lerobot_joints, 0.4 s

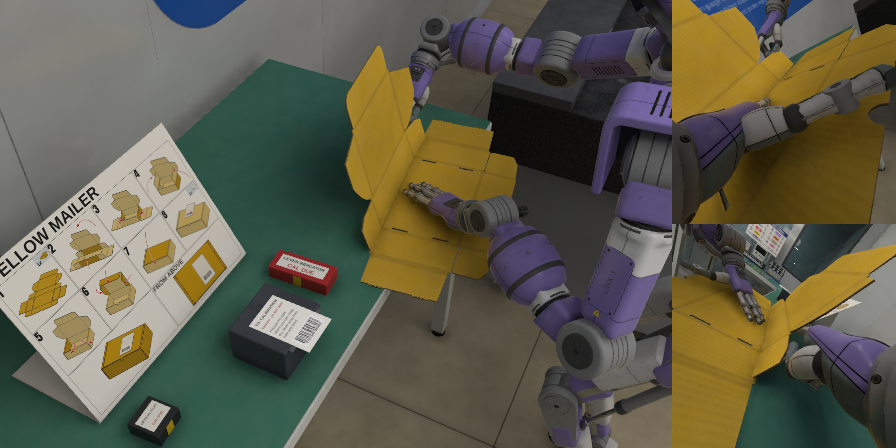R joints 81 20 -24 42 84 -89 -89, 601 -151 831, 1 28 -96, 3 96 28, 0, tips 27 83 87, 24 145 95, 5 40 64, -10 38 58. L joints 23 23 -28 122 14 -55 6, 422 53 756, 19 -12 -97, -83 50 -23, 96, tips 122 -1 31, 27 -149 89, 4 -160 92, -19 -150 90. Torso joints 406. Base. Camera 89 1122 1821, 35 -63 -69, -88 -48 -1
{"right_j1.pos": 80.9, "right_j2.pos": 20.4, "right_j3.pos": -23.7, "right_j4.pos": 42.2, "right_j5.pos": 84.2, "right_j6.pos": -89.0, "right_j7.pos": -88.5, "right_grip.pos": 0, "right_thumb_x.pos": 26.5, "right_thumb_y.pos": 83.2, "right_thumb_z.pos": 87.4, "right_index_x.pos": 23.9, "right_index_y.pos": 145.2, "right_index_z.pos": 95.0, "right_middle_x.pos": 5.3, "right_middle_y.pos": 40.4, "right_middle_z.pos": 63.9, "right_ring_x.pos": -10.2, "right_ring_y.pos": 37.6, "right_ring_z.pos": 58.3, "left_j1.pos": 23.0, "left_j2.pos": 23.3, "left_j3.pos": -27.9, "left_j4.pos": 121.6, "left_j5.pos": 13.6, "left_j6.pos": -54.8, "left_j7.pos": 6.3, "left_grip.pos": 100, "left_thumb_x.pos": 121.7, "left_thumb_y.pos": -0.6, "left_thumb_z.pos": 31.4, "left_index_x.pos": 26.7, "left_index_y.pos": -149.3, "left_index_z.pos": 89.3, "left_middle_x.pos": 3.8, "left_middle_y.pos": -160.3, "left_middle_z.pos": 92.4, "left_ring_x.pos": -19.3, "left_ring_y.pos": -150.4, "left_ring_z.pos": 89.8, "t1.pos": 406.5, "forward.pos": 0.0, "left.pos": 0.0, "turn_left.pos": 0.0}

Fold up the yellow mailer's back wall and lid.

{"right_j1.pos": 78.3, "right_j2.pos": 27.2, "right_j3.pos": -32.2, "right_j4.pos": 67.8, "right_j5.pos": 77.2, "right_j6.pos": -92.4, "right_j7.pos": -69.7, "right_grip.pos": 0, "right_thumb_x.pos": 28.0, "right_thumb_y.pos": 81.6, "right_thumb_z.pos": 85.8, "right_index_x.pos": 36.2, "right_index_y.pos": 149.5, "right_index_z.pos": 87.3, "right_middle_x.pos": 5.3, "right_middle_y.pos": 40.4, "right_middle_z.pos": 63.8, "right_ring_x.pos": -10.2, "right_ring_y.pos": 37.6, "right_ring_z.pos": 58.2, "left_j1.pos": 24.7, "left_j2.pos": 22.7, "left_j3.pos": -28.7, "left_j4.pos": 119.8, "left_j5.pos": 14.5, "left_j6.pos": -58.6, "left_j7.pos": 6.3, "left_grip.pos": 100, "left_thumb_x.pos": 121.7, "left_thumb_y.pos": -0.6, "left_thumb_z.pos": 31.0, "left_index_x.pos": 26.1, "left_index_y.pos": -139.1, "left_index_z.pos": 101.5, "left_middle_x.pos": 10.7, "left_middle_y.pos": -148.2, "left_middle_z.pos": 106.6, "left_ring_x.pos": -13.3, "left_ring_y.pos": -139.4, "left_ring_z.pos": 103.2, "t1.pos": 406.1, "forward.pos": -0.1, "left.pos": 0.0, "turn_left.pos": 0.0}
